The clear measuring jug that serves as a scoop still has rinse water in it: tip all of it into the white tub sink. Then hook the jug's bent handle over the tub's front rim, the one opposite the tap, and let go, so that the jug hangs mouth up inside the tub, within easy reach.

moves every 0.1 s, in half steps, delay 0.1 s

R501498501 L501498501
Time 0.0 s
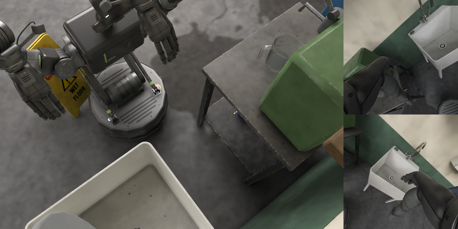C569 R411695343500600500560500420096t515488623i521606624m504606625r487607622l472604602e335692379 L488691384500600500440500580096t515512623i521394624m504394625r487393622l472396602e526678451

hold
Li501500500r500511501l500502501
R502498504 Li502500500m501500500r500542494l502524507
Li502500500m502500500r502563467l506554496
Lr503551448l507561468
Ll505539455
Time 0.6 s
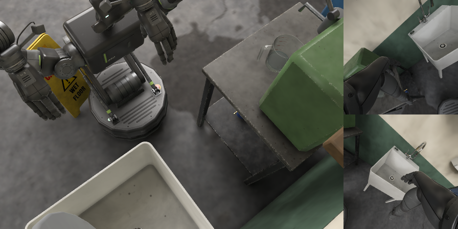C569 R411695343500600500560500420096t515488623i521606624m504606625r487607622l472604602e335692379 L488691384500600500440500580096t515512623i523395624m505394625r488449603l476437606e526678451

Ll501511465
Ll500499483
Lr500500495
hold
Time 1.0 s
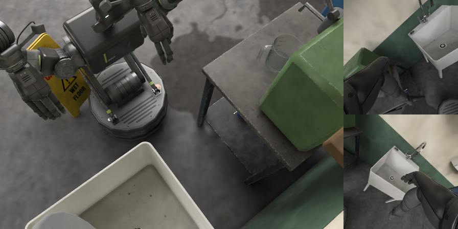C569 R411695343500600500560500420096t515488623i521606624m504606625r487607622l472604602e335692379 L488691384500600500440500580096t515512623i523394624m506394625r490460570l478461562e526678451

Ri501500500r500489501l500498501
Ri502500500m501500500r500458494l502476507
Ri502500500m502500500r502437467l506446496
Rm502500500r503449447l507439468
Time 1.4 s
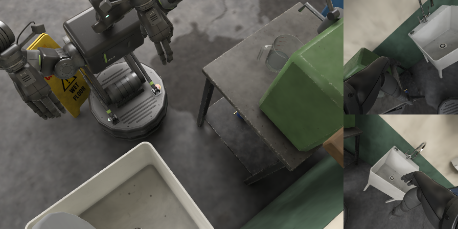C569 R411695343500600500560500420096t515488623i522605624m504606625r487577620l473589608e335692379 L488691384500600500440500580096t515512623i523394624m506394625r490460566l478461560e526678451

Rr502476456l505461455
Rr501496479l501489465
Rl500501483
R501498501r500500498 Li501501500
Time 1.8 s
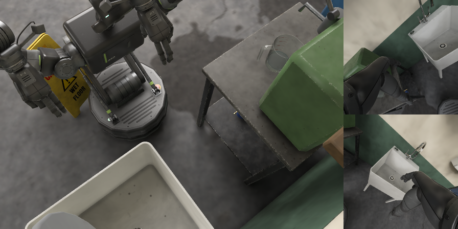C569 R411695343500600500560500420096t515488623i523606624m506606625r490539571l479538566e335692379 L488691384500600500440500580096t515512623i523394624m506394625r490460566l478461560e526678451

R503502500504502498500r500501496l501500497 L507502504t500499500m500501500
R505512494511504494500 L514508505
R509528487525510485500r500500498 L526516505499498501500
R515544478537514477500r500500499 L536524506496496502500
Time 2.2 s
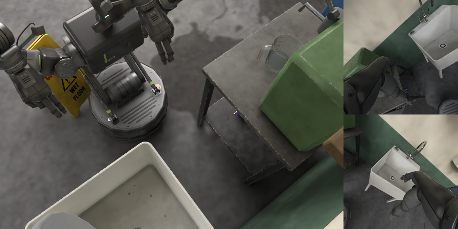C569 R412697343503600505558502419096t515488623i523606624m506606625r490540567l479539560e334694377 L490692384500600500440500580096t515511623i524396624m506395625r490460566l478461560e528679452

R523562472553520467500 L548532507496496502500
R529576469565526462500 L558540508494496503500
R536582470575528460500 L570546507494494503500
R540582477579530462500 L578552510494492503500
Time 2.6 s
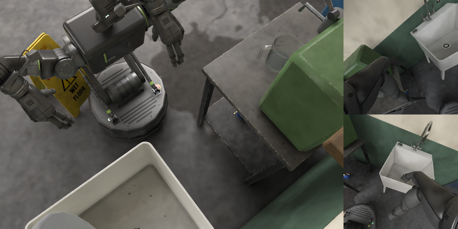C569 R417710338528588539549522416096t515488623i523606624m506606625r490540566l479539560e330706366 L499699385499600497438502578096t515511623i524396624m506395625r490460566l478461560e538686457

R545578484582530464500 L581556513494492503500
R548572493582528467500e488594451 L584556515493490505500e550552549
R551566498584526471500 L583556517493488505500
R554558504584526474500 L583554517492486503500
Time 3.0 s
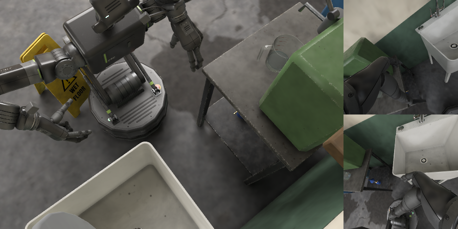C569 R427724336555545570543557429096t515488623i523606624m506606625r490540566l479539560e328725356 L515710386496600492433503574096t515511623i524396624m506395625r490460566l478461560e548696466

R557552509587524477500e506594464 L581554518492484503500
R560542515587522480500e504562481 L580552520492482503500
R563534520589518484500 L580548525492478503500
R566528523589516487500 L579546530492476503500
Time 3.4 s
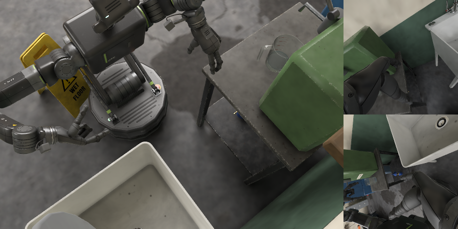C569 R439731338570492571545582465096t515488623i523606624m506606625r490540566l479539560e329739351 L531721389495599487425505566096t515511623i524396624m506395625r490460566l478461560e555707476

R565524524589514490500 L578542534492474503500
R566516526590512494500 L578538537490472502500
R565508530589510495500e530580473 L578532542492470500500e505540554
R565500533586508498500e537574475 L577528547494470500500
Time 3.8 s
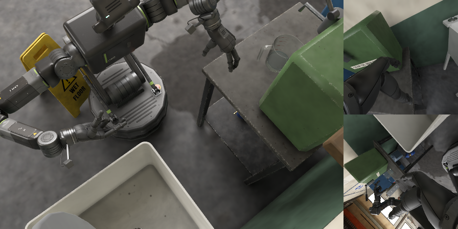C569 R453734341573450546550586515096t515488623i523606624m506606625r490540566l479539560e334754345 L547730396496598479414507551096t515511623i524396624m506395625r490460566l478461560e557717486

R565494533588506502500e540562474 L578524551494470500500
R565488533588504505500e546554471 L577522552496472499500
R562488530587504510500 L577524552496474499500
R559486528585506514500 L577522552497476497500
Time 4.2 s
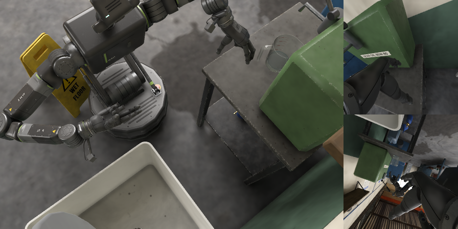C569 R464733345575435511550567554096t515488623i523606624m506606625r490540566l479539560e340763342 L561734404500597476407508535096t515511623i524396624m506395625r490460566l478461560e557723494

R553486522579508518500 L574520550497478497500
R543490515569508520500 L565516544497480497500
R536490509560508520500 L557514539499484499500
R531494502557512521500 L554512536500486497500
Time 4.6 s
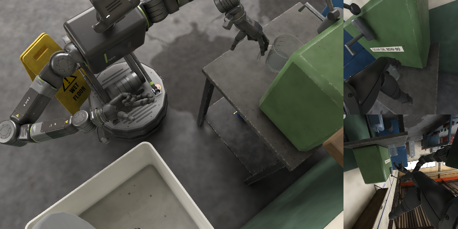C569 R477731348582450472548532582096t515488623i523606624m506606625r490540566l479539560e350759333 L577739414505596474402510518096t515511623i524395624m506395625r490460566l478461560e556732502

R527496495556514525500e526426475 L552512535500486497500
R522500491553516528500 L552512535497486497500
R519502485559520533500 L555512535497486497500
R516506480565524539500 L561514537498486496500
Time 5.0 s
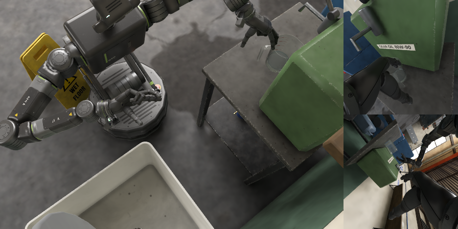C569 R482732347584475452552511585096t515488623i523606624m506606625r490540566l479539560e354749330 L587742420508596474401511510096t515511623i524396624m506395625r490460566l478461560e555735506

R509506476571528544500 L558514537500488497500
R499504475572530545500 L549512532499490499500
R487498482574530547500 L536508526499492499500
R477494492574530547500 L525504517500494497500
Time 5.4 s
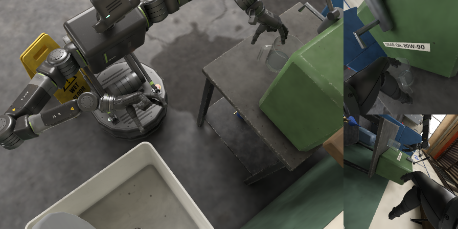C569 R484736341571531437569488571096t515488623i523606624m506606625r490540566l479539560e360729328 L600745428512596474401512501096t515511623i524396624m506395625r490460566l478461560e553739509

R471486508575526545500 L513500509
R465480523575522545500 L504498504500498500500
R460466540577516544500 L499498501
R455454554577512544500
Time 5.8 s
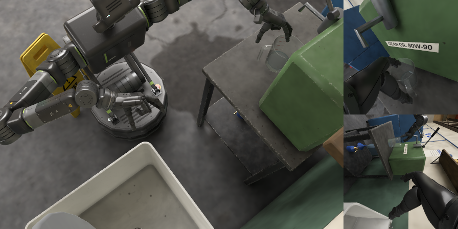C569 R477735343544578455585481550096t515488623i523606624m506606625r490540566l479539560e365719329 L603746429513596474401513499096t515511623i524396624m506395625r490460566l478461560e553740510

R456448560571506541500
R458450557562502536500e523470505
R466458545548500528500
R474468531532500519500
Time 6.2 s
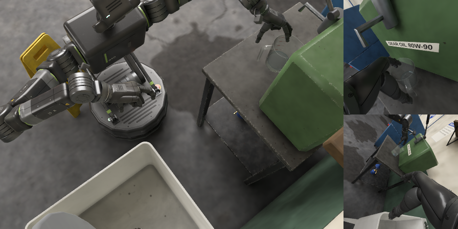C569 R468726356519598495591485538096t515488623i523606624m506606625r490540566l479539560e369713330 L603746429513596474401513499096t515511623i524396624m506395625r490460566l478461560e553740510

R484482518516500509500
hold
hold
hold
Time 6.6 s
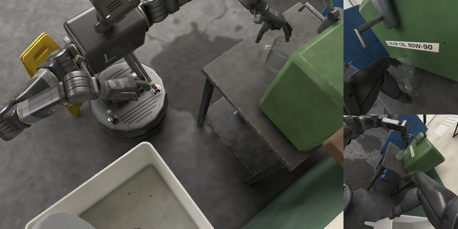C569 R466723359513599505592486537096t515488623i523606624m506606625r490540566l479539560e370713330 L602746429513596474401513499096t515511623i524396624m506395625r490460566l478461560e553740510

R499498501
hold
R497498500 L496496502
L494494500
hold
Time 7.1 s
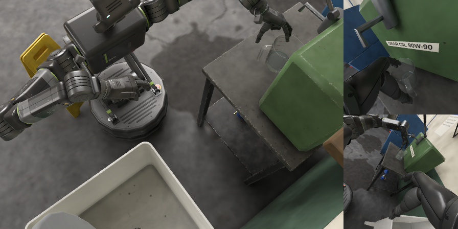C569 R466723359513599505592486537096t515488623i523606624m506606625r490540566l479539560e370713330 L602746429513596474401513499096t515511623i524396624m506395625r490460566l478461560e553740510

hold
L497496500
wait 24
L497504500t500495501i500503501m500502500
L497514500t500490501i500509501m500505500
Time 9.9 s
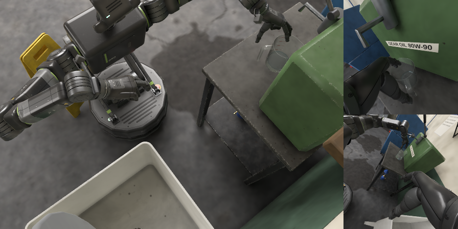C569 R466723359513599505592486537096t515488623i523606624m506606625r490540566l479539560e370713330 L602746429513596474401513499096t515510623i524396624m506395625r490460566l478461560e553740510

L497530500t500491501
L496544499t500493500m500505500
L497552497t500494500i500505500m500505500
L497554497t500494500i500505500m500505500
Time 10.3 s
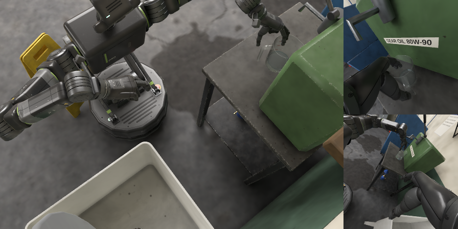C569 R466723359513599505592486537096t515488623i523606624m506606625r490540566l479539560e370713330 L602754429513596474401513499081t515500624i524405625m506402625r490460566l478461560e552742512

L497544497t500493500i500505500m500505500
L496532499t500494500i500505500m500505500
L497516500t500494500i500505500m501505500
L497506500t500495500i500505500m501505500
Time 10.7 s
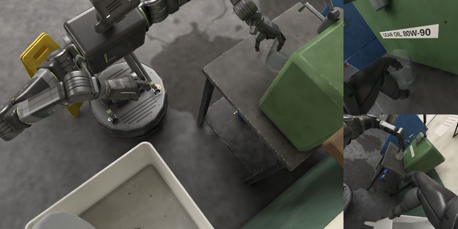C569 R466723359513599505592486537096t515488623i523606624m506606625r490540566l479539560e370713330 L602761428513596474401513499069t515493624i524411625m506407625r490460566l478461560e551744513

Lt500495500i500505500m500505500
Lt500495500i500505500m500505500
Li500505500m500505500
Lt500496500i500505500m500505500
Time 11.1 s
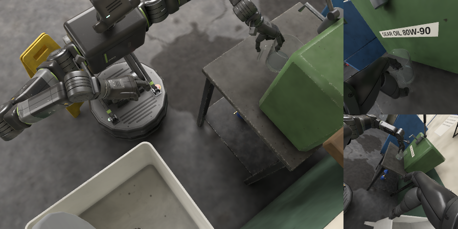C569 R466723359513599505592486537096t515488623i523606624m506606625r490540566l479539560e370713330 L602762428513596474401513499055t515486624i524418625m506414625r490460566l478461560e551744514

Lt500497500i500505500m500505500
Lt500497500i500505500m500505500
Lt500497500i500505500m500505500
Lt500502500i500502500m500505500
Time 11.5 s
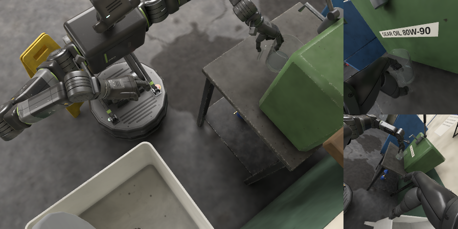C569 R466723359513599505592486537096t515488623i523606624m506606625r490540566l479539560e370713330 L602762428513596474401513499047t515484624i524424625m506420625r490460566l478461560e551744514

Lt500502500i499500500m500505500
Lm500505500
Lm500505500
Lt500492499i500504499m500503499r500499499l500500499
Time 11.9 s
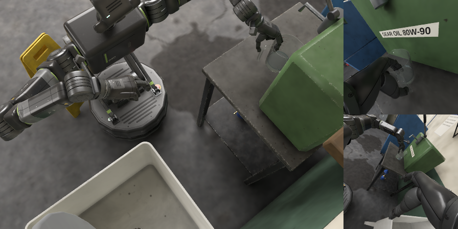C569 R466723359513599505592486537096t515488623i523606624m506606625r490540566l479539560e370713330 L602762428513596474401513499047t515486624i523423626m506425626r490460566l478461560e551744514

Lt501478496i500511498m500509497r500500497l501500497
Lt503465491i499517496m499515494
Lt503464489i499518496m499517494r500500497l501499497
Lt503463489i498519496m499518494r500500497l501500497
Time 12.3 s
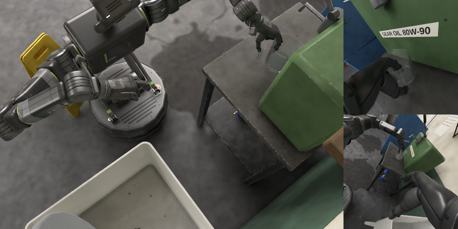C569 R466723359513599505592486537096t515488623i523606624m506606625r490540566l479539560e370713330 L602762428513596474401513499042t515483624i524426625m506426625r490460563l479461557e551744514

Lr500500497
Lr500500497l500500498
Lt503467491i499518496m499517495r500500497l500500498
L497494500t502474494i499514497m500513496l500500498
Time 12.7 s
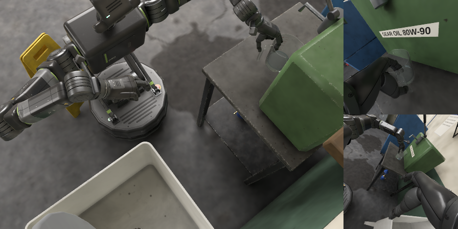C569 R466723359513599505592486537096t515488623i523606624m506606625r490540566l479539560e370713330 L602762428513596474401513499042t515483624i523426625m506426625r491460560l479460554e551744514

L497488500r500499497l500499498
L493480499l500499498
L486470495t502470492i499515496m499514495
L470464486t503466490i499517496m499516494r499499499l500499499
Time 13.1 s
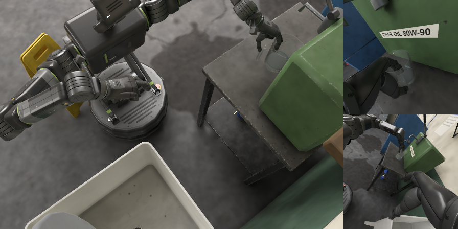C569 R466723359513599505592487537096t515488623i523606624m506606625r490540566l479539560e370713330 L601760428512596474401512499042t515483624i523426625m507426625r491459557l479460552e551743513

L451464476t503463488i499519495m499518493
L429472464r499498499
L412482457m499518494e512472470
L399490450500498497500t503464489e515464460
